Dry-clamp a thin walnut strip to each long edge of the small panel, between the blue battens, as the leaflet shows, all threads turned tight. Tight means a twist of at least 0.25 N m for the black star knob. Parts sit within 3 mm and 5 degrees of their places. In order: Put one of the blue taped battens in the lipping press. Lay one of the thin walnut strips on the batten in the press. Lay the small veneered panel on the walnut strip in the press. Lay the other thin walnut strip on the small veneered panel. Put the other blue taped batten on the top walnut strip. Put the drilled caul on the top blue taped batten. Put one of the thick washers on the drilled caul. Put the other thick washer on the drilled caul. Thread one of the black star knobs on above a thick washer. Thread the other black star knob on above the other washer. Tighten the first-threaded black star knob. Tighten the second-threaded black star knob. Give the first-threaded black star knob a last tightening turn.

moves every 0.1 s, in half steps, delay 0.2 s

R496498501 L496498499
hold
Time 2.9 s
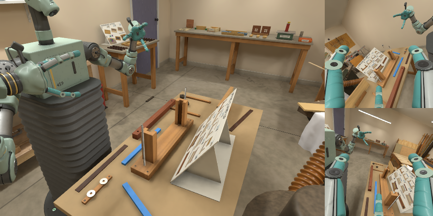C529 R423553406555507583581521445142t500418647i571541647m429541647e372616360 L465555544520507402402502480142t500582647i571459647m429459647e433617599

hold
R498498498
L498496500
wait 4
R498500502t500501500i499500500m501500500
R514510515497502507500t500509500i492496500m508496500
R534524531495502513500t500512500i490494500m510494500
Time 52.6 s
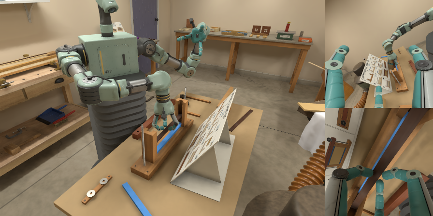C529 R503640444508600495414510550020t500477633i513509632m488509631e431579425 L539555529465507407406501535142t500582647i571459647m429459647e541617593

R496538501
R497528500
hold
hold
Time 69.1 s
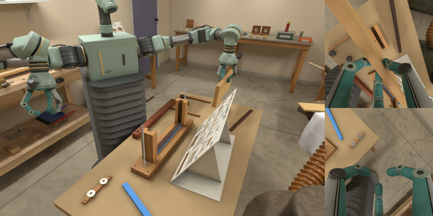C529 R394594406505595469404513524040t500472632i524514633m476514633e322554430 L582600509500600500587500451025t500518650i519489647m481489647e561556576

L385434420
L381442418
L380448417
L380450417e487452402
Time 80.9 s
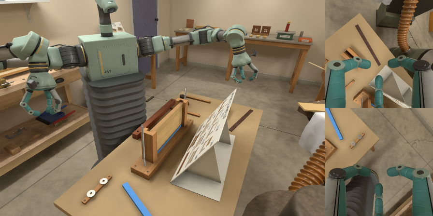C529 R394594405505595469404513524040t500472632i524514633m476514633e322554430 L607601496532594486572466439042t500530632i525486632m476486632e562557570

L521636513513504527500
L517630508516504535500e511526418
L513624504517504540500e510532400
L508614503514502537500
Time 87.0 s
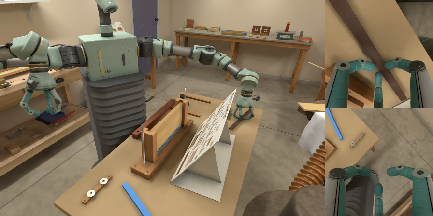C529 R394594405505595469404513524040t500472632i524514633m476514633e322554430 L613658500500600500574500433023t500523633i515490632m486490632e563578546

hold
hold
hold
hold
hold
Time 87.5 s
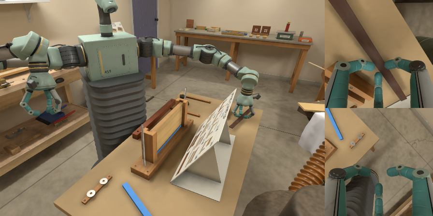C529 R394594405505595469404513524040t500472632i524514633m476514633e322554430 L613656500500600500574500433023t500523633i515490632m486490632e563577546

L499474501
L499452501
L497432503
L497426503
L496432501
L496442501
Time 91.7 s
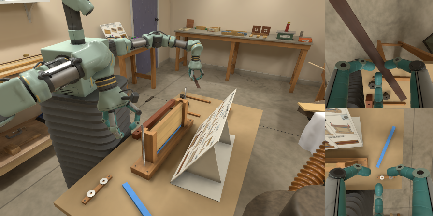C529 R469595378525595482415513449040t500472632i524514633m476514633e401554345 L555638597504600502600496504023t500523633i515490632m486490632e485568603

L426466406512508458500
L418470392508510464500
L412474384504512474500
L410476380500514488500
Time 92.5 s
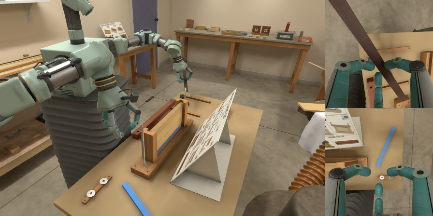C529 R469594378525595482415513449040t500472632i524514633m476514633e401554345 L533628567532595508595469493023t500523633i515490632m486490632e468566616

L408478382494516506500
L408478380494518514500
L412478380494518522500
L418476376496518530500
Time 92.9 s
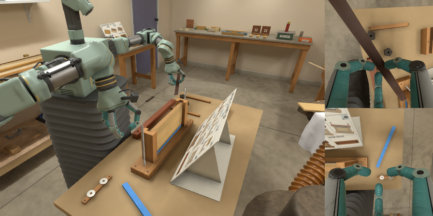C529 R469595378525595482415513449040t500472632i524514633m476514633e401554345 L519625547530595502595471486023t500523633i515490632m486490632e474564612

L424476374498518530500
L432474368498518524500e590474388
L438474366498518516500e586478376
L448472362496518506500e578474370
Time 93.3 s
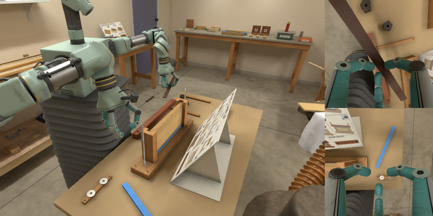C529 R469594378525595482415513449040t500472632i524514633m476514633e401554345 L507623530518598499596482478023t500523633i515490632m486490632e486560600

L458472358492518498500
L470472356488516488500
L480470356482516480500
L492470356480516478500
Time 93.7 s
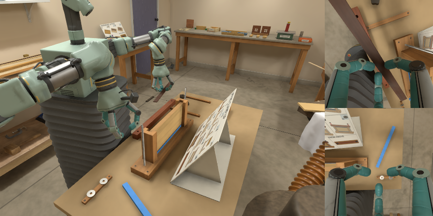C529 R469595377525595482415513449040t500472632i524514633m476514633e401554345 L498618505513599495594486468023t500523633i515490632m486490632e499556580

L502470356480516482500
L510468356484514488500
L514470356488514494500
L516472356490512496500
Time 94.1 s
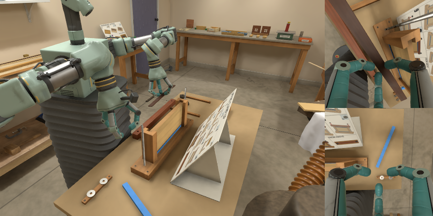C529 R469595377525595482415513449040t500472632i524514633m476514633e401554345 L498614482522596484589474462023t500523633i515490632m486490632e506554560

L516476356492512496500
L516484366494510490500
L512494380500506482500
L508508408502504478500
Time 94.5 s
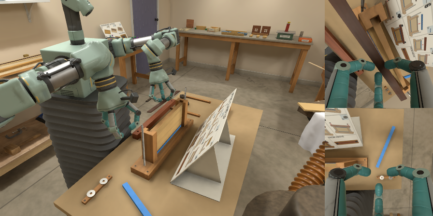C529 R469595377525595482415513449040t500472632i524514633m476514633e401554345 L501610458523595478585470457023t500523633i515490632m486490632e508552540

L504524442504502482500
L502528472
L500522492
hold
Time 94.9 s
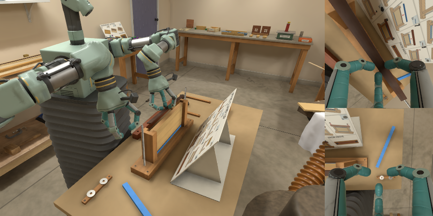C529 R468595377525595482415513449040t500472632i524514633m476514633e401554345 L503612444532593479581462455023t500523633i515490632m486490632e507551523

hold
hold
hold
hold
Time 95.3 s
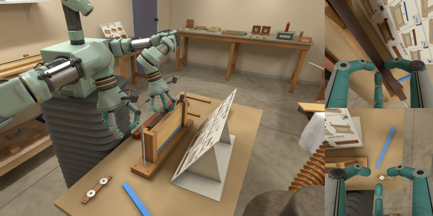C529 R469594378525595482415513449040t500472632i524514633m476514633e401554345 L503614443533592479580462455023t500523633i515490632m486490632e507552521

hold
hold
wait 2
L500498504
L500498506
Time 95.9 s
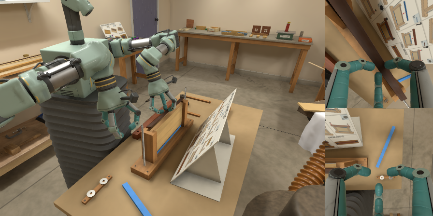C529 R469595377525595482415513449040t500472632i524514633m476514633e401554345 L503614443533592479580462455023t500523633i515490632m486490632e507552521

hold
hold
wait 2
L496500502498500500500
L496504500
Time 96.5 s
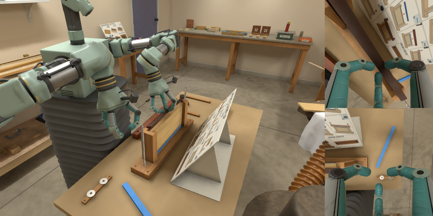C529 R469595377525595482415513449040t500472632i524514633m476514633e401554345 L503614443533592479580462455023t500523633i515490632m486490632e507552522

L496506500
L498508500
L498508502
L498510502
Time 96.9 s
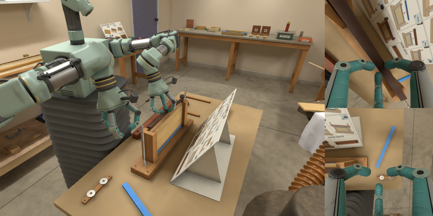C529 R469595377525595482415513449040t500472632i524514633m476514633e401554345 L503615443532592479580461455023t500523633i515490632m486490632e507553522

L500506506
L502504508
L502502508500500498500
L500502506502500498500
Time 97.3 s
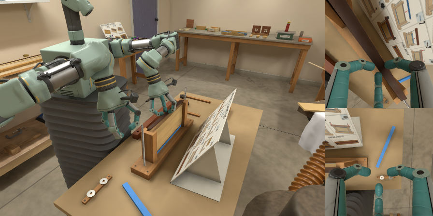C529 R469595377525595482415513449040t500472632i524514633m476514633e401554345 L503617443533592479580461455023t500523633i515490632m486490632e507554521

L498504506504498498500
hold
L496502504506500504500
L496500504508500508500
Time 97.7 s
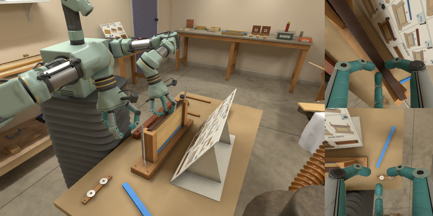C529 R469595377525595482415513449040t500472632i524514633m476514633e401554345 L503618444533592480580461455022t500523633i515490631m485490632e507554521

L496498502512500518500
L496496502514500524500
L498496500516500530500
L500498500516500530500
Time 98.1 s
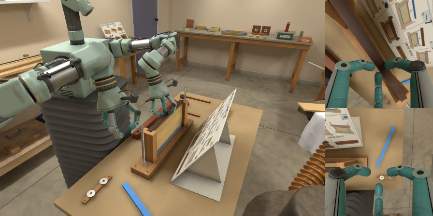C529 R469595377525595482415513449040t500472632i524514633m476514633e401554345 L503618444528595485582468453022t500523633i515491631m485490632e507554520

L500502500514500528500
L500504500512500522500
L500506500508500514500
L500506502
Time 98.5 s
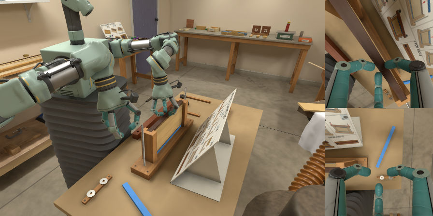C529 R469595377525595482415513449040t500472632i524514633m476514633e401554345 L502619444513599493586485451022t500523633i515491631m485491632e506555518

hold
L498502504
hold
hold
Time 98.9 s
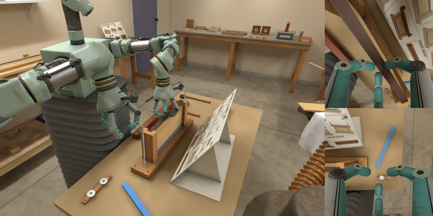C529 R469595377525595482415513449040t500472632i524514633m476514633e401554345 L502620444508600496587491451022t500523633i515491631m485491632e506556516

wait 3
R506520490500500502500t500498500i502501500m498501500 Lt500498499i500501500m501501500
R514546478500498504500 L498500502t500500499i499500500m501500500
R524580460498496504500 Lt500502500i501499500m499499500
R530602446496494502500 L500496502t500503500i503498500m497498500
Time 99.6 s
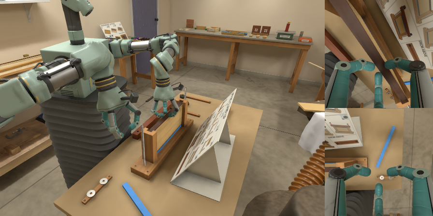C529 R469595377525595482415513449040t500472632i524514633m476514633e401554345 L502620444508600496587491451022t500523633i515491631m485490632e506556516

R534616438494492500500 L500474510498502498500t500505500i505498500m495498500
R534622436494492502500 L500452522494504496500t500505500i508496501m492496501
R536624436500490508500 L502440550484506488500t500503500i507497501m493497501
R536624436508490516500 L504442580476508480500t500501500
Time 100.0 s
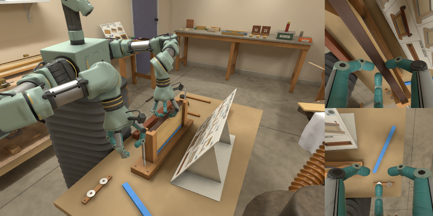C529 R474610369523595482416510446044t500470632i526515633m474515633e400561344 L502620444508600496587491451028t500526633i517489631m483489632e506556516

R536620438518490524500e550528506 L508452608474510474500m497499500
R534614444524492530500 L508460626480514474500
R530606450524494530500 L510466634492516478500i501500500
R524598458522494526500 L512470636502516484500t500499500
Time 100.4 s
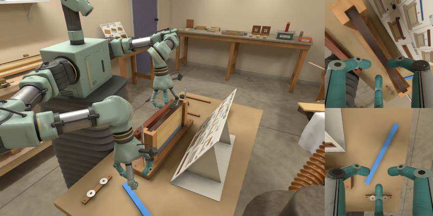C529 R479630359517598486419506442044t500470632i526515633m474515633e403567344 L503611453517597485583478449039t500529633i523486632m477486633e508551531

R514582472516496518500 L512474638510518490500
R508564486 L512476640516518492500
R502540496 L512478642518520494500
L512476644518520494500
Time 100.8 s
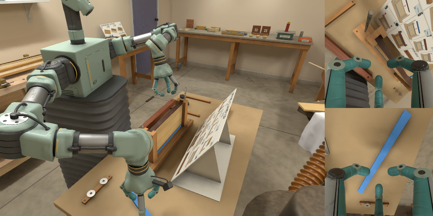C529 R483646352501600499420500440044t500470632i526515633m474515633e414571345 L506606474526595481575468443040t500528633i524486632m476486633e506547554

L512476644518520494500
L512478642518520496500
L514478640520520498500
L514478640520518502500
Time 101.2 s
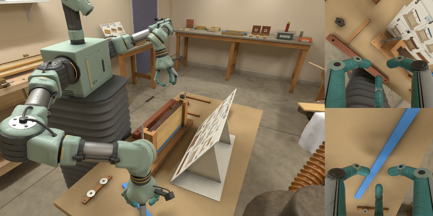C529 R484652351500600500420500439044t500470632i526515633m474515633e416573346 L508603497527595486567471432040t500528633i524486632m476486633e499544575

L514476640520518502500
L514478640518518502500
L514478638516516500500
L512478634516514498500
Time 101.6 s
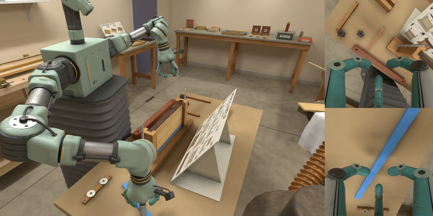C529 R484652351500600500420500439044t500470632i526515633m474515633e416573346 L510600516527596493561477424040t500528633i524486632m476486633e488543593

L510480622516512494500
L508482606514510492500
L506486584512506492500
L504490564508504494500
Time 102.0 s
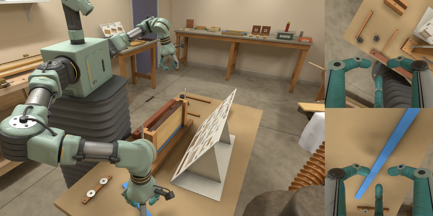C529 R484652351500600500420500439044t500470632i526515633m474515633e416573346 L513597538527596498553484417040t500528633i524486632m476486633e475546607

L502492540
hold
hold
hold
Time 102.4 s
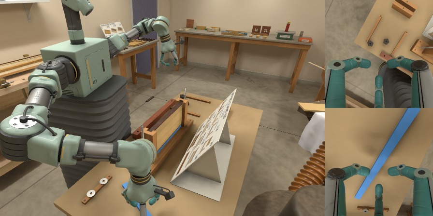C529 R484652351500600500420500439044t500470632i526515633m474515633e416573346 L514595552530595503550487414040t500528633i524486632m476486633e468549614

hold
L498498500
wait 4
R498498504 L498498500
hold
hold
R500496502
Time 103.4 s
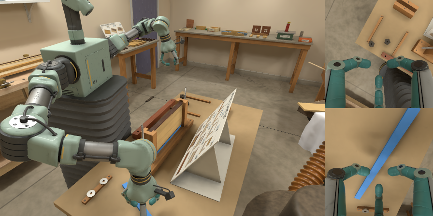C529 R484652351500600500420500439044t500470632i526515633m474515633e416573346 L514595553530595504550487414040t500528633i524486632m476486633e467549614

hold
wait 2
R496516502
R496532502
R494544502
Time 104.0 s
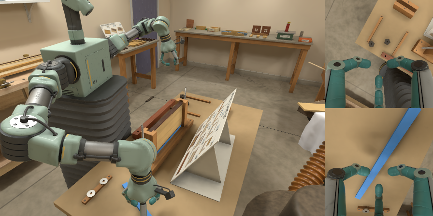C529 R484652352500600500420500439044t500470632i526515633m474515633e416573346 L514595553530595504550487414040t500528633i524486632m476486633e467549614

R496542502
R498536500 L498498500
R498528500
R498516502
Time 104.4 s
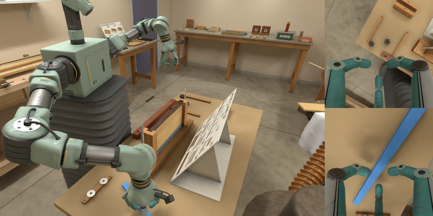C529 R484657352500600500420500439044t500470632i526515633m474515633e417576347 L514595553530595504550487414040t500528633i524486632m476486633e467549614

R498508502
hold
hold
hold
